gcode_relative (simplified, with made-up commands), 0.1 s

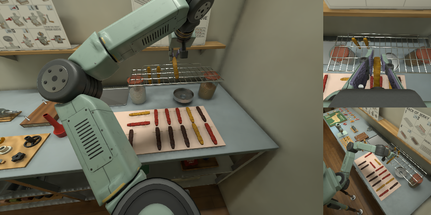R 767 -128 311, 68 1 -73, 2 -100 0, 20. Base. Head -6 43. Camera 238 -9 477, 73 -8 -68, -11 -99 0

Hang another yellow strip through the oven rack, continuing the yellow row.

G91 G1 X11.7 Y0.1 Z2.2 A0.4 B-3.6 C0.5 S10.6
